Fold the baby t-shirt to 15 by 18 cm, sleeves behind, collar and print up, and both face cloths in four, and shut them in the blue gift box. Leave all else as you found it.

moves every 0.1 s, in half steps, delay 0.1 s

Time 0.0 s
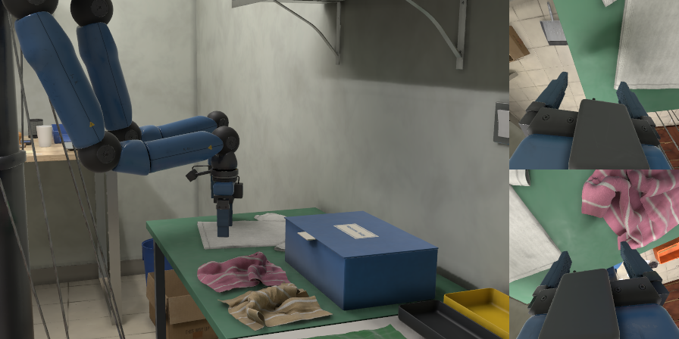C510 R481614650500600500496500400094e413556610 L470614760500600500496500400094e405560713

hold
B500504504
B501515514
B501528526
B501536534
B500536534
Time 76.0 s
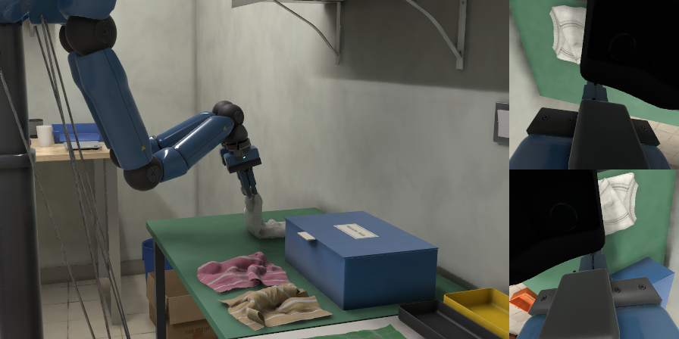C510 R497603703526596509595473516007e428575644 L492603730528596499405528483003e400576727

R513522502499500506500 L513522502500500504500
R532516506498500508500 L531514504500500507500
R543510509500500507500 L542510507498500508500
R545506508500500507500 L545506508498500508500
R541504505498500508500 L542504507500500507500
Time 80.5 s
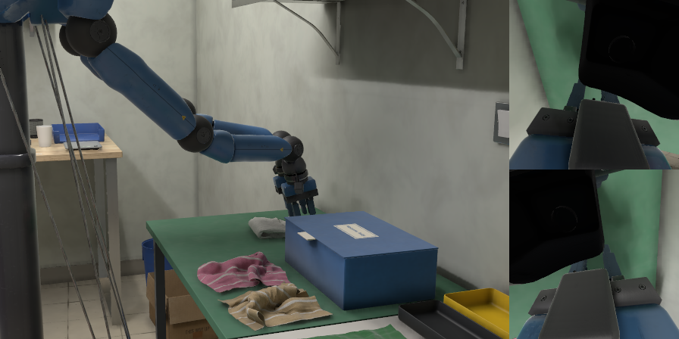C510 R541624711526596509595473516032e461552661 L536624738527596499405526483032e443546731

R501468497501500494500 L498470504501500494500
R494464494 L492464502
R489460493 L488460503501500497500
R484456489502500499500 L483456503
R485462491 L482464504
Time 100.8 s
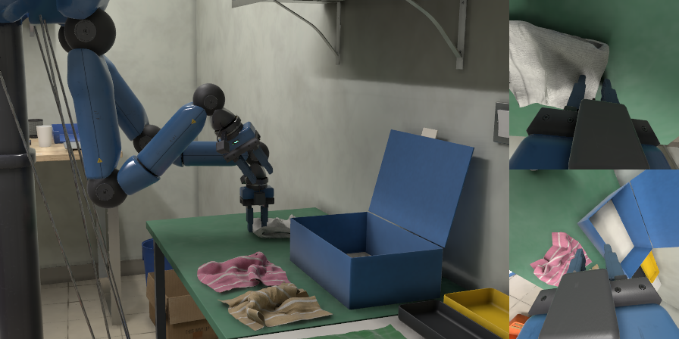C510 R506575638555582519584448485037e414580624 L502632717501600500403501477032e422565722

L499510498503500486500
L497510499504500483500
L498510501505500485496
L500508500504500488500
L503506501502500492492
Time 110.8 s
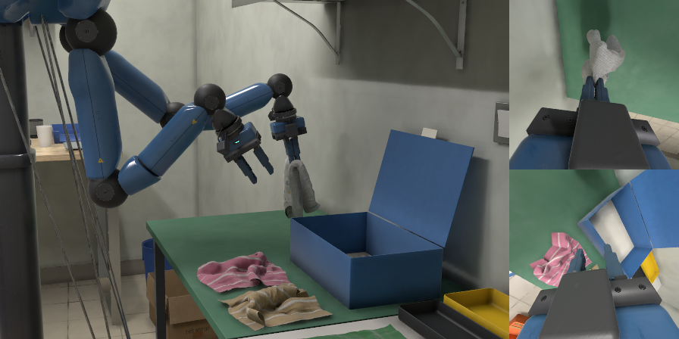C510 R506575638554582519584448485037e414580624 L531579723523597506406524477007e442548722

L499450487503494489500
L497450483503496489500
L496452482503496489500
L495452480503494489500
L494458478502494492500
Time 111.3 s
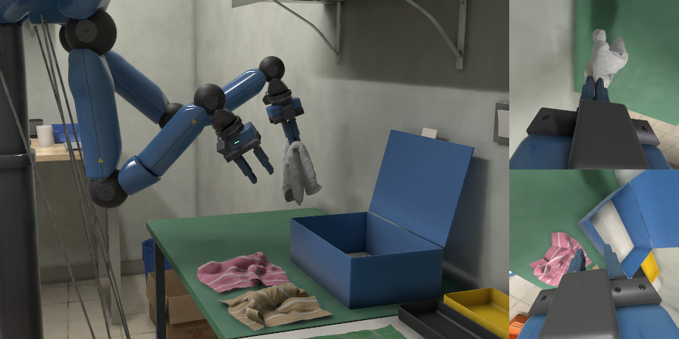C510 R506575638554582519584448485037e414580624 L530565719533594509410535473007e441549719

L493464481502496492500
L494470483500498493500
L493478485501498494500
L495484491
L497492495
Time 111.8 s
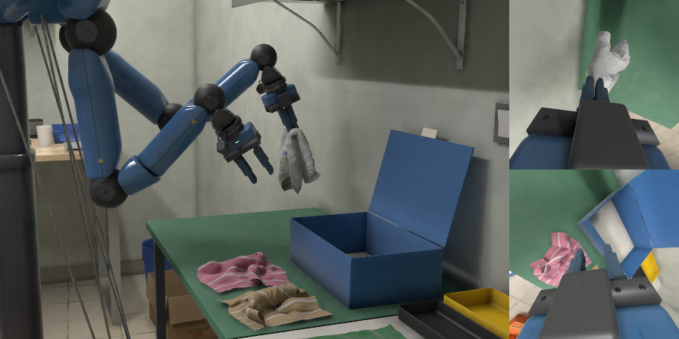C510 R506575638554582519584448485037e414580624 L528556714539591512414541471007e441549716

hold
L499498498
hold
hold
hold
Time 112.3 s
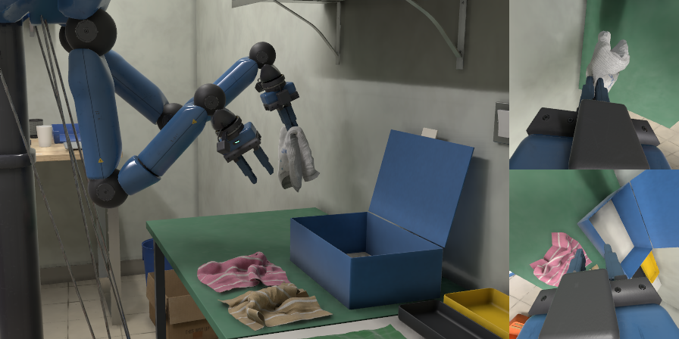C510 R506575638554582519584448485037e414580624 L528556714539591512413541471007e441548716

hold
hold
hold
hold
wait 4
B500497500
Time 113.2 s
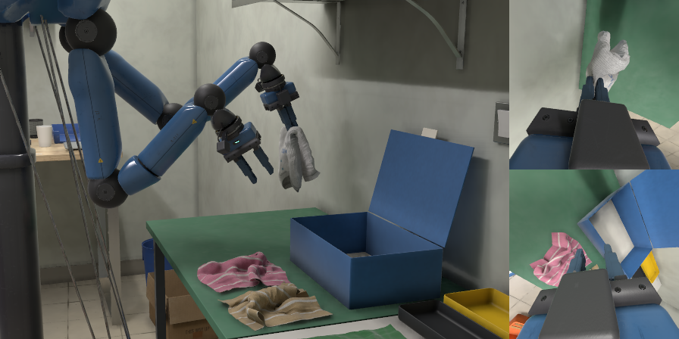C510 R506575638554582519584448485037e414580624 L528556714539591512413541471007e441548716

B500492500
B500485500
B500479500
L503500493502498499500 B500472500
L501500494 B500466500
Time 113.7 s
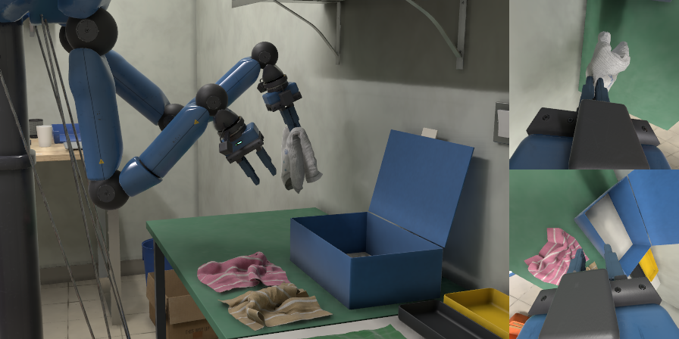C510 R509575630555582519584448485037e417580615 L531556705539591512414541470007e444548707

L500498496500500500500 B500461500
L501498497 B500457500
B500453500
B500450501
B500447501
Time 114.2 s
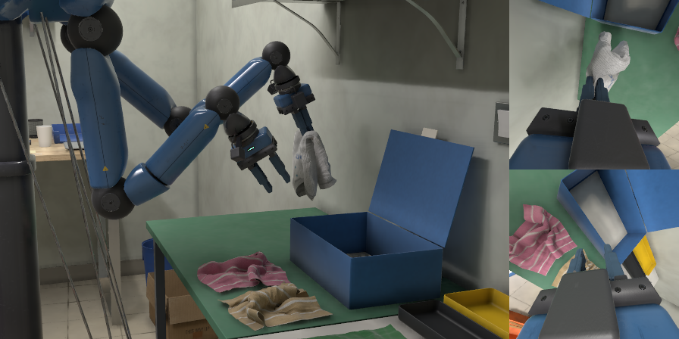C510 R517575607554582519584448485037e424580592 L539556682539591512414541470007e452548684

B500444500
B499443500
B499443500
B500443500
B500443500
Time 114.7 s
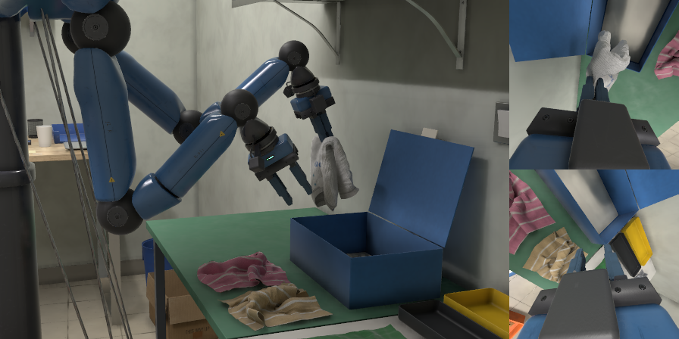C510 R527575576554582519584448485037e435580561 L549555651539591512414541470007e462548654

B500444501
B500447501
B500450500
B500454500
B500458500
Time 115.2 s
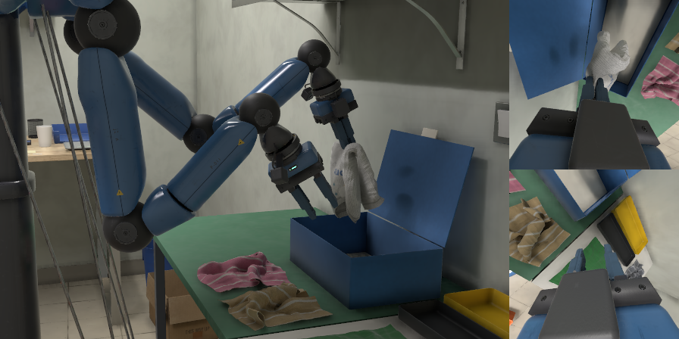C510 R536576549554582519584448485037e444580534 L559556624539591512414541470007e471548626

B500463500
B500468500
B500474501
B500480500
B500487500
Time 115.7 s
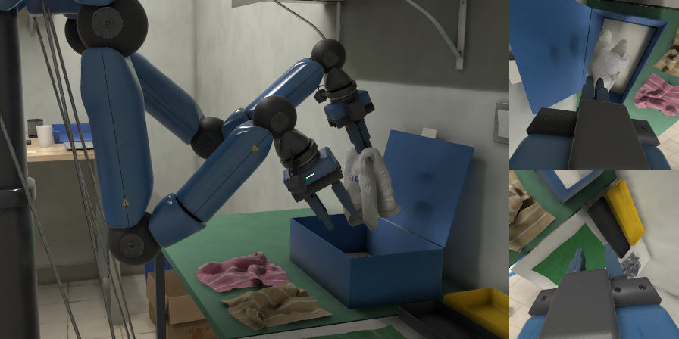C510 R542576533554582519584448485037e449580518 L564556608539591513414541470007e476548611

B500493500
hold
hold
hold
hold
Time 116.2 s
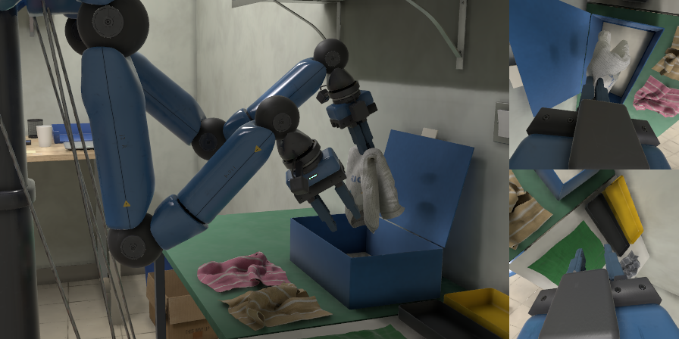C510 R542575532554582519584448485037e450580517 L564556608539591512414541470007e477548609

hold
hold
hold
hold
hold
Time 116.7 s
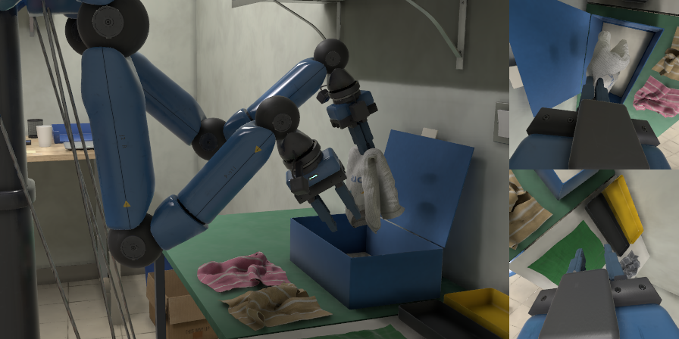C510 R542575532554582519584448485037e450580517 L564556607539591512414541470007e477548609

hold
hold
hold
hold
hold
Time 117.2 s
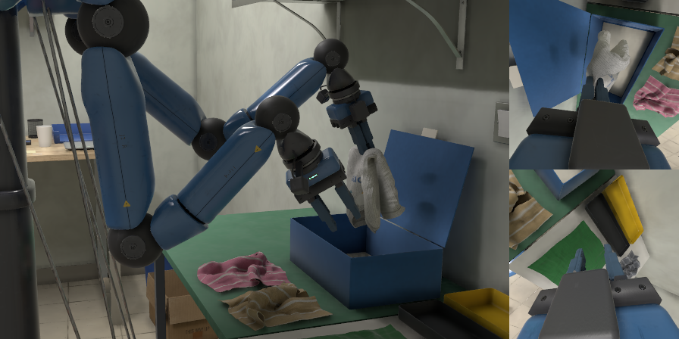C510 R542575532554582519584448485037e450580517 L564556607539591512414541470007e477548609

hold
R500500500 L500500500
R500512500e500512500 L500510500e500512500
R500528500e500528500 L500526500e500528500
R500536500e500538500 L500538500e500540500
R500536500e503540501 L500538500e500540500
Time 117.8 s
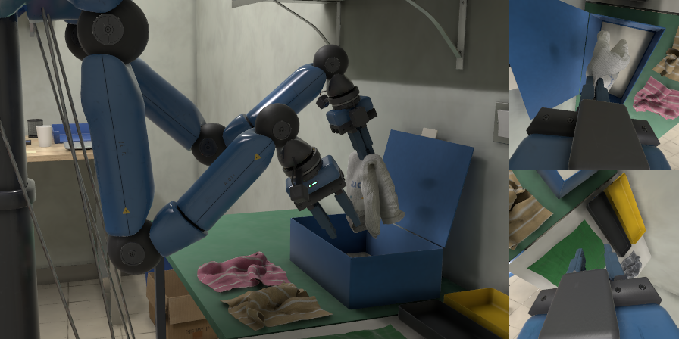C510 R542581532554582519584448485037e450585517 L564561607539591512414541470007e477554609

R500526500e503530501 L500526500e500530500
L498510501
hold
R497500499 L497498499
hold
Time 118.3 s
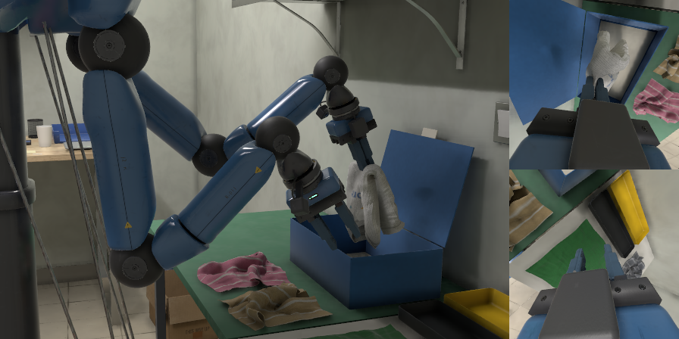C510 R542584532554582519584448485037e450589517 L564564607539591512414541470007e477557609

hold
hold
L500502500500498500500
L500502500497496499500
L500502500494494499500
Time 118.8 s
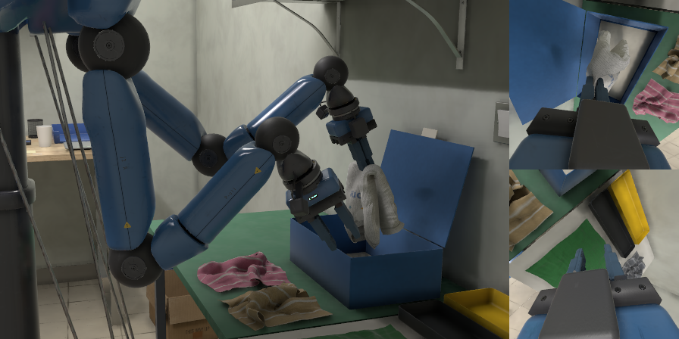C510 R542584532554582519584448485037e450589517 L564565607539591512414541468007e477557609

L500502500493490500500
L501504497491486501500
L503506498488482500500
L503508498486478499500
L502508496483476499500
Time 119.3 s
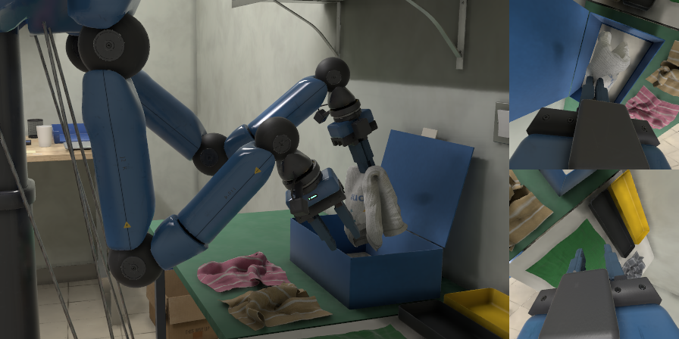C510 R542584532554582519584448485037e450589517 L565566607538592509420537452007e477557610

L502508496483474499500
L502510496481472500500
L502510496481472500500
L504510495483474499500
L506510494483474499500
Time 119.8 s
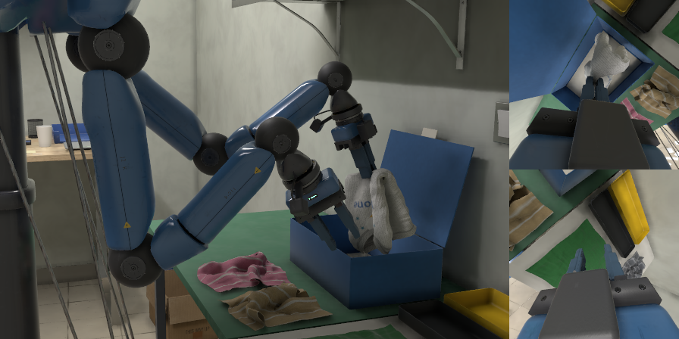C510 R542584532554582519584448485037e450589517 L566569606537593502436527428007e477557611

L504508495481474500500
L503508493481472500500
L505510492482472502500
L505510492483474503500
L503510493482476504500
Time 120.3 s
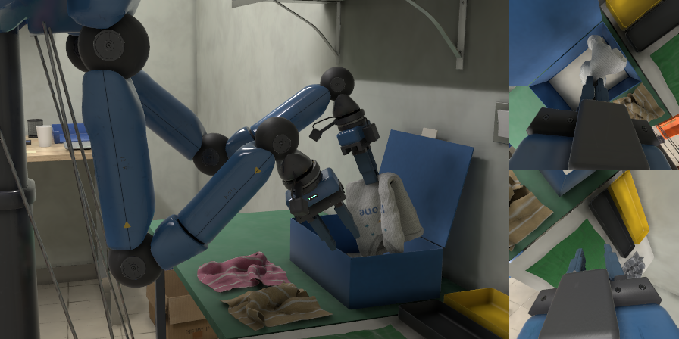C510 R542584532554582519584448485037e450589517 L567572604536593496458513410007e477557612

L503510493479476508500
L504508491480476510500
L504506488480476510500
L504508488479478508500
L504508488479478508500
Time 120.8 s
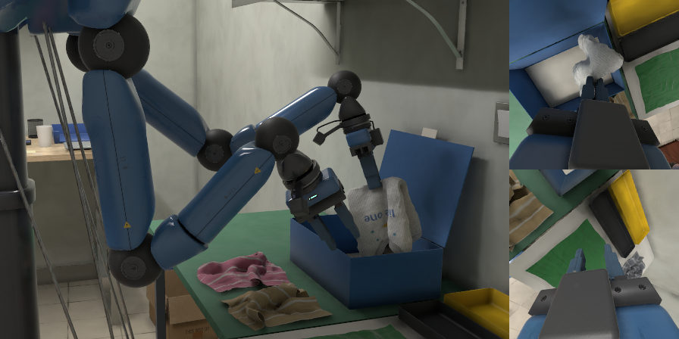C510 R542584532554582519584448485037e450589517 L569575601530594485479491403007e479555614

L503508486480476510500
L505510485480476510500
L505510485480476510500
L507512484480476510500
L508514483479478508500
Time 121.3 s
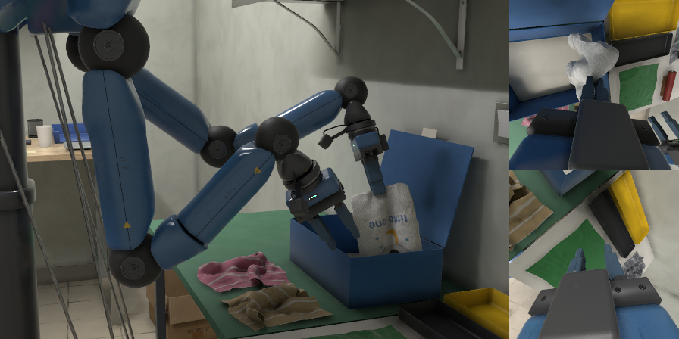C510 R542584532554582519584448485037e450589517 L570578597526593474504472404007e481553615

L506516482480480510500
L505518481481482512500
L506520480482484513500
L507522481484488512500
L505520485486492508500
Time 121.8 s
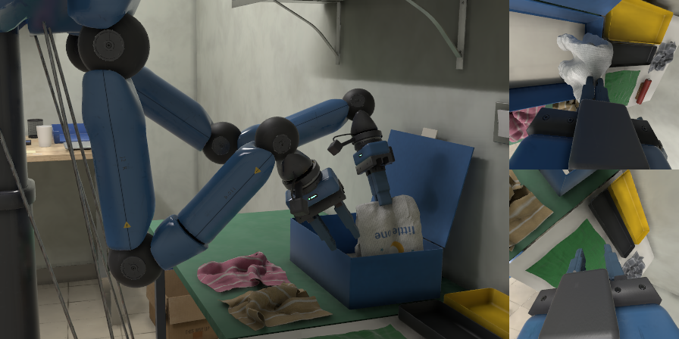C510 R542584532554582519584448485037e450589517 L572584592521590462523457412006e483551616

L504516488490494506500
L502510492493496504500
L501504494495498503500
hold
hold
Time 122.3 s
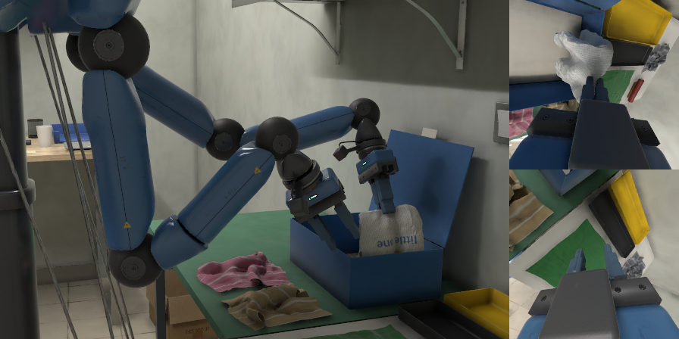C510 R542584532554582519584448485037e450589517 L573586589518588457528453416006e484549617

hold
hold
hold
L500500500
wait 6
L498502501
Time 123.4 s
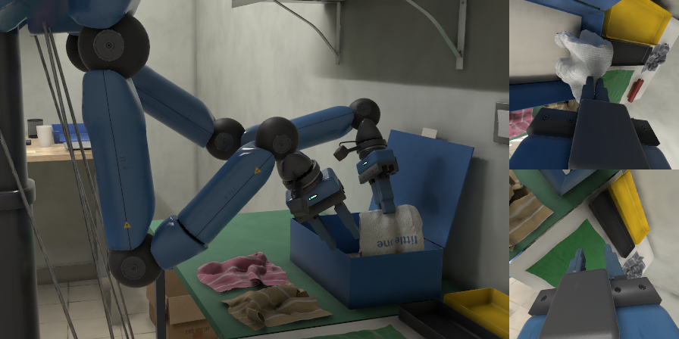C510 R542584532554582519584448485037e450589517 L573586589518588457528453416006e484549617

L498506501
L498512501
L499518503
L499526503
L499530506
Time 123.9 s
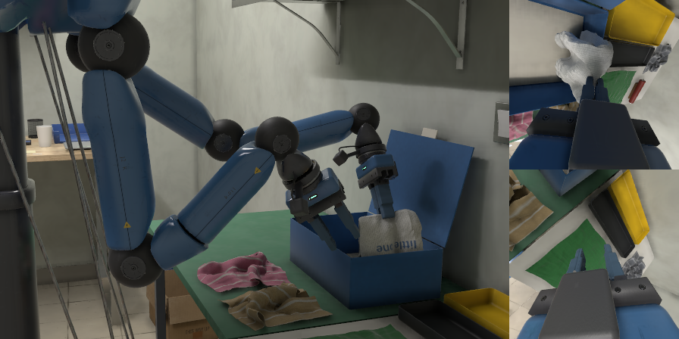C510 R542584532554582519584448485037e450589517 L573591590518588457528453416006e483550617

L496534509
L495534510500498500500
L495530510
L495526515
L492520521
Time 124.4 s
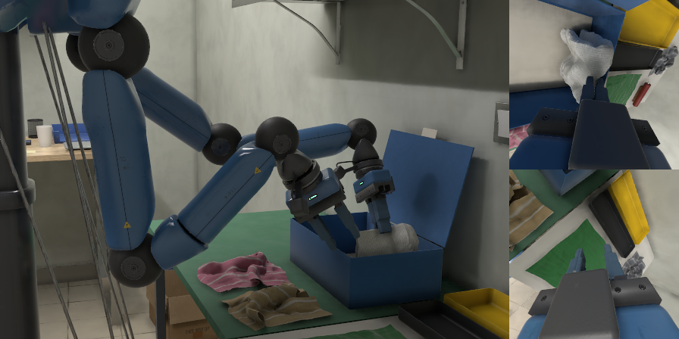C510 R542584532554582519584448485037e450589517 L572600593519588457528453416006e481553618

L490514525
L490508530
L489504532
L488504533
L488506533
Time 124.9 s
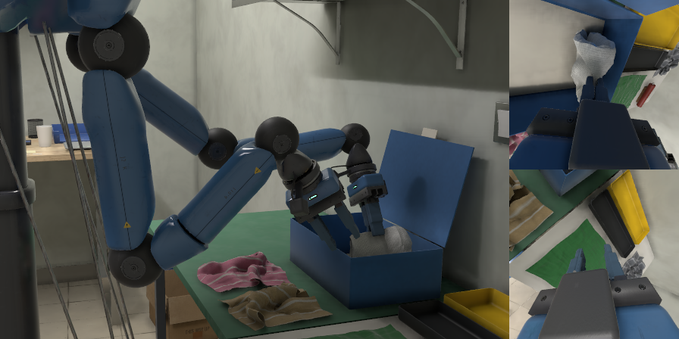C510 R542584532554582519584448485037e450589517 L569602601519588457528453416006e478556622

L489506532
L488506531
L488506531
L488504531
L491502527
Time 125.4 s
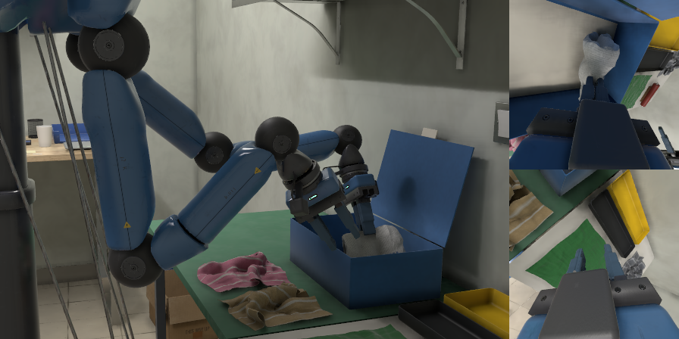C510 R542584532554582519584448485037e450589517 L566604610519588457528453416006e476559626

L494502520
L494502513
L495500508
hold
hold
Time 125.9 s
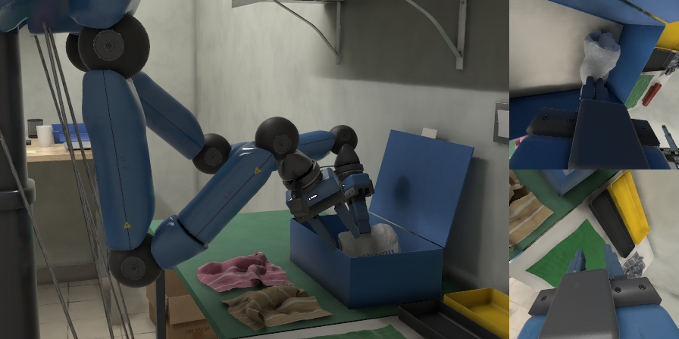C510 R542584532554582519584448485037e450589517 L564604614519588457528453416006e475560628

L500500500
hold
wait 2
L498500504
L496504509
L495510515501500502500
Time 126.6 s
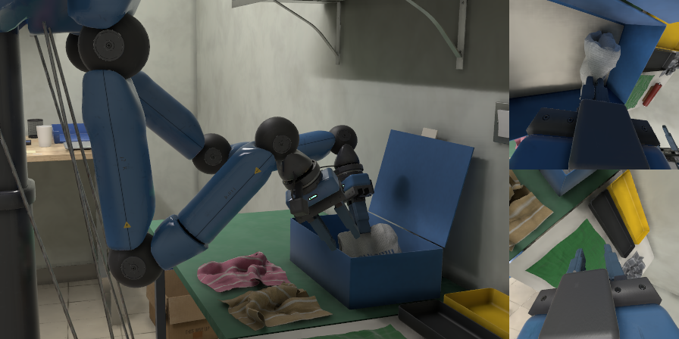C510 R542584532554582519584448485037e450589517 L564605615519588457528453416006e474560628

L494516520
L491520524
L489522528501500502500
L491522527
L491524524503502501500
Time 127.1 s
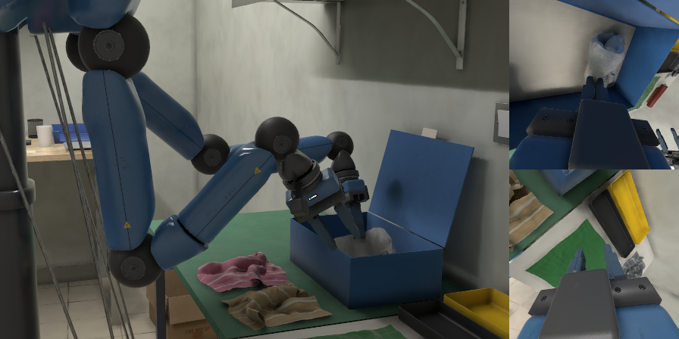C510 R542584532554582519584448485037e450589517 L562611621517589457529454416006e473560631

L490528522504500502500
L493528523504500502500
L492528521
L492528521503500501500
L492530521506500501500
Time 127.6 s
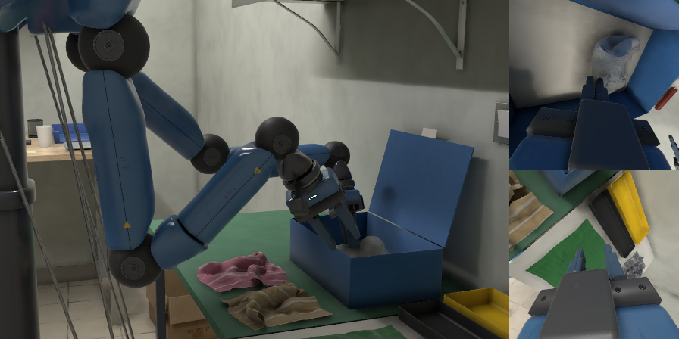C510 R542584532554582519584448485037e450589517 L560619627516590460529457415006e473561633

L494528520507500503500
L494528518507500503500
L493524516507500503500
L496518512
L498510508503500501500
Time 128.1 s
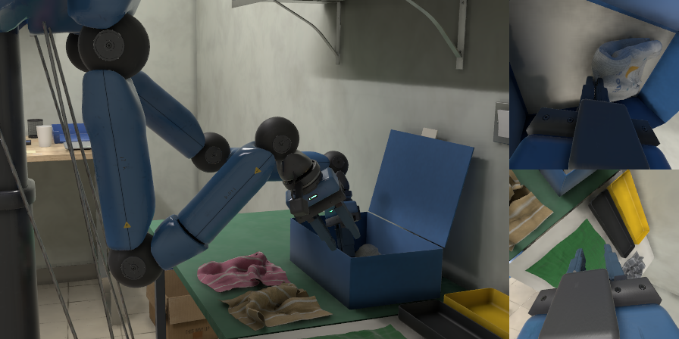C510 R542584532554582519584448485037e450589517 L558626632513593464530462412006e474559634

L498504504
hold
hold
L501502497499500498500
L501504494496500498500
L502506492492500498500
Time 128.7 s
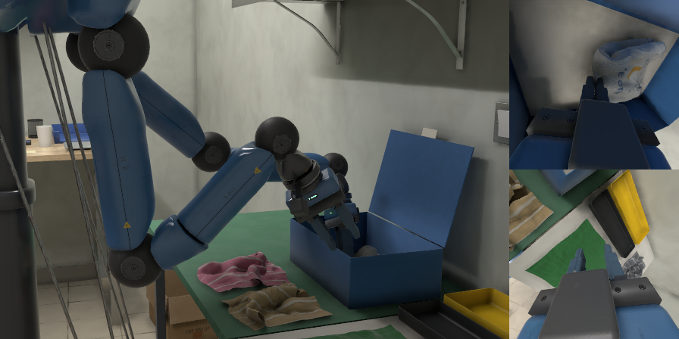C510 R542584532554582519584448485037e450589517 L558627632514592464529462412006e473560634

L503506489491498496500
L504506488491500496500
L505506485488500496500
L505502485488500496500
L504502488488500496500
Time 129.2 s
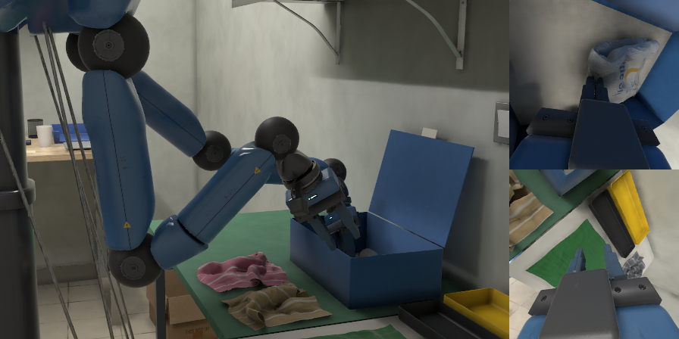C510 R542584532554582519584448485037e450589517 L559629629517588456528452417006e474559635

L506500487490500495500
L505500485490500495500
L503502486488500496500
L504500488489500497500
L504500491492500498500
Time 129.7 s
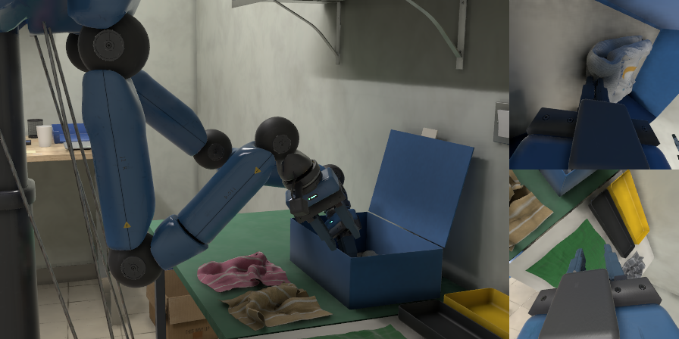C510 R542584532554582519584448485037e450589517 L561629625521582446526443422006e475557637

L502500492
L501500497499500498500
L499500498499500498500
hold
hold
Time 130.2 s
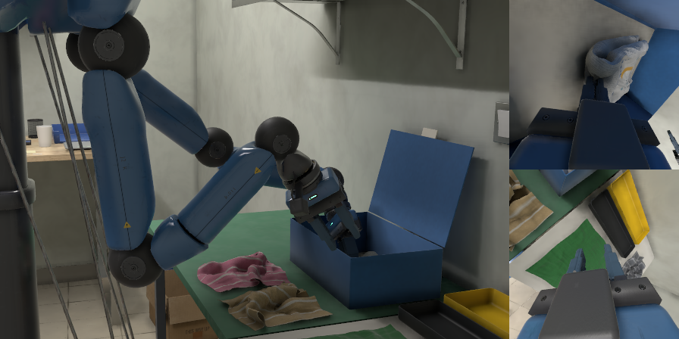C510 R542584532554582519584448485037e450589517 L561629624522580444525440424006e475557637

L499500503
L499500506
L497498507
L497498507
L498500504
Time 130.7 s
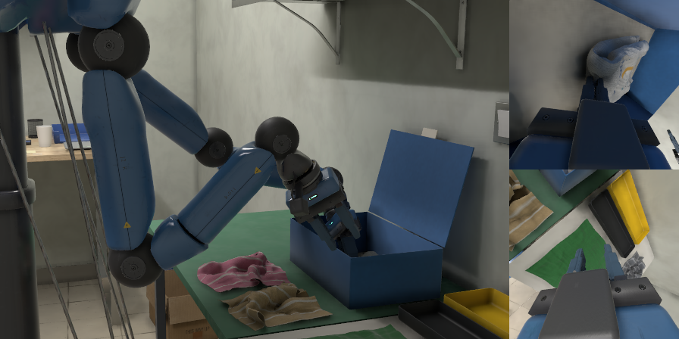C510 R542584532554582519584448485037e450589517 L561629625522580444525440424006e475557637

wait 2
L500500500500500500508
L499498498500500500516
L501496497
L501496494500500500524
L503494493
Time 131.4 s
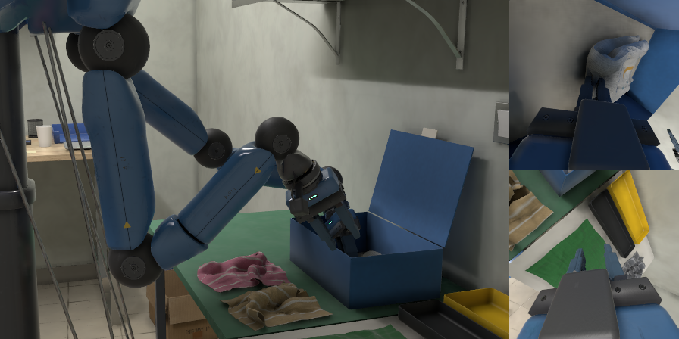C510 R542584532554582519584448485037e450589517 L561629625522580444525440424026e474558637

L500494493500500500503
L501496494
L501496497
L501494502
L499492506
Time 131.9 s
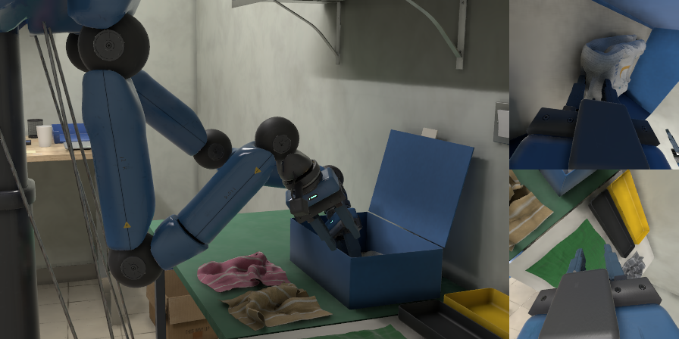C510 R542584532554582519584448485037e450589517 L561627624522580444525440424034e474558636

L497484514
L493476519
L491470520
L488466519503500501500
L485462518510500501500
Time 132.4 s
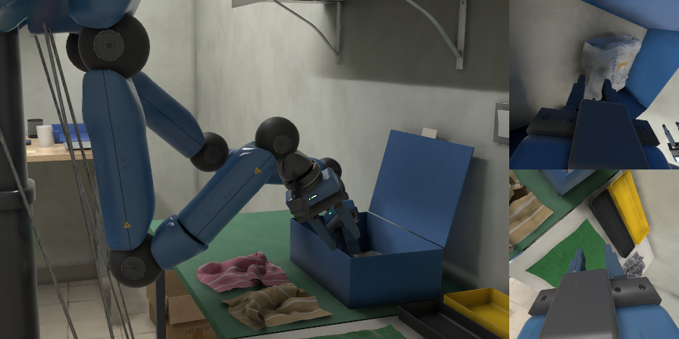C510 R542584532554582519584448485037e450589517 L560621628522580444525440424034e471561638

L482460516514498501500
L481460512514498501500
L481460512514498501500
L485460509516498499500
L486462504516498499500
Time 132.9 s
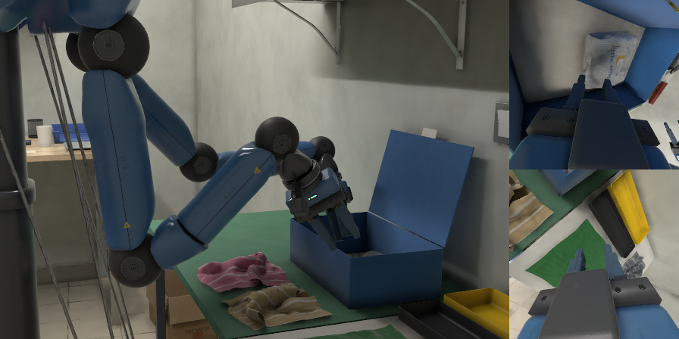C510 R542584532554582519584448485037e450589517 L555610632523587456527451417034e465567635

L487462498515500502500
L487462494514500503500
L490462487513498502500
L490464483514498501500
L490464476515500502500
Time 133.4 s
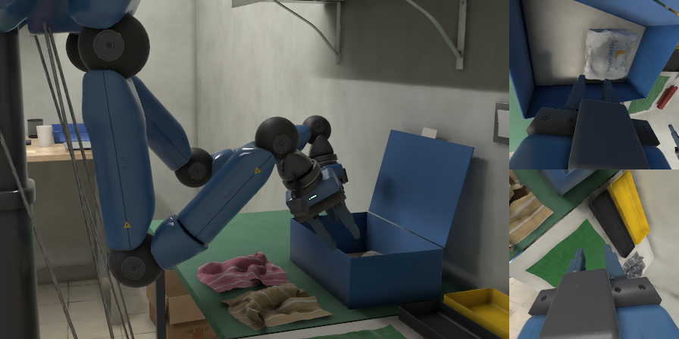C510 R542584532554582519584448485037e450589517 L551600631522592469529464411034e464569631

L490466473514500503500
L493470474513498502500
L495474477510498501500
L497482483506500501500
L498490489504500502500
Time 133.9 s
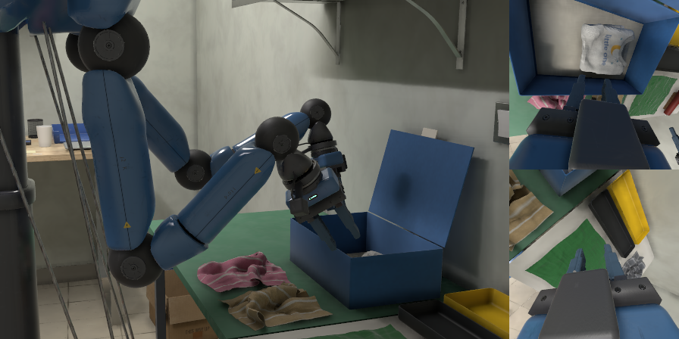C510 R542584532554582519584448485037e450589517 L549592624521596481530475408034e465569626

L500494496503500501500
hold
hold
hold
R500496500 L499496498
R500484500e500486500 L499484498e500486500
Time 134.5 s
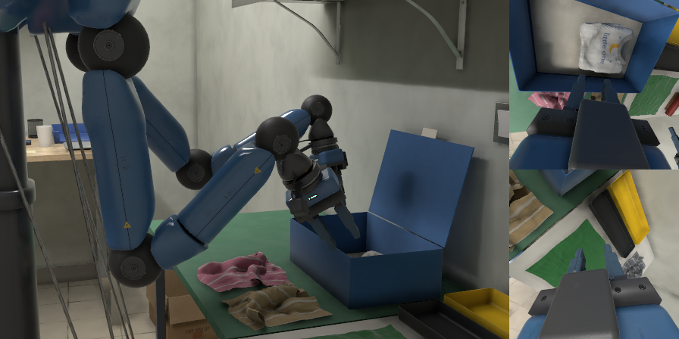C510 R542584532554582519584448485037e450589517 L549591623521596482530476408034e465569625

R500468500e500468500 L500468500e500468500
R498456501e503458501 L500456500e501458502
R498448501e510458501 L498448501e503456501
R500452500e506460501 L500452500e503458501
R500458500e502460499 L500458500e500460500
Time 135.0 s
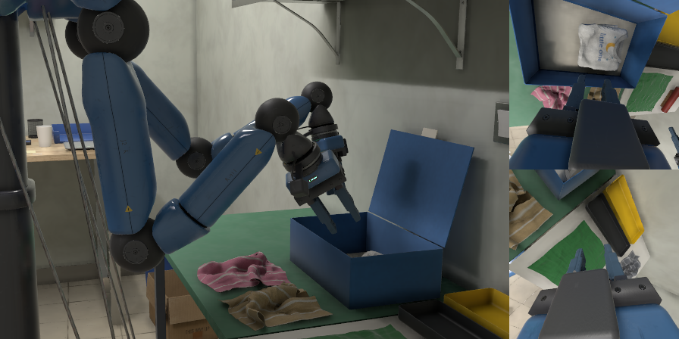C510 R542573532554582519584448485037e451578517 L549580623521596482530476408034e466558625

R500460500e500460500 L500460500e500460500
R500460500e497460499 L500462500e500460500
R500462500e497460499 L500462500e500460500
R499466498e494460499 L499464498e497462499
R499476498e488464500 L500476500e496468500
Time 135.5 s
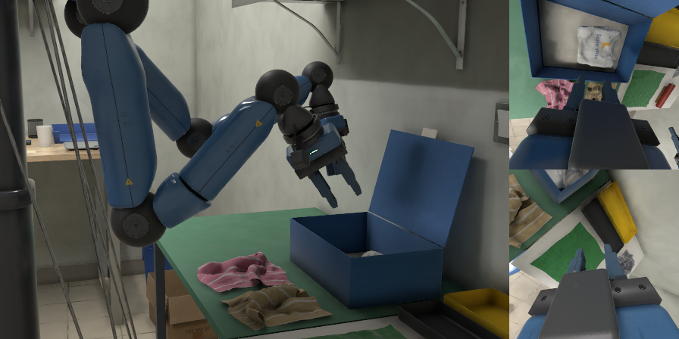C510 R542563532554582519584448485037e451567517 L549569623521596482530476408034e466547625

hold
hold
hold
R501498502
hold
